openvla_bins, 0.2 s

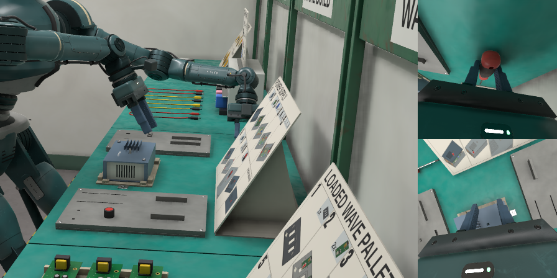R -148 -32 1446, 44 88 17, -16 26 -95, 42. L 108 14 1770, -6 97 -24, 100 6 0, 33. Base. Camera 508, 5 -96 -27

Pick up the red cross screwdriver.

125 128 107 127 134 128 96 126 112 119 134 144 132 1 128 128 128
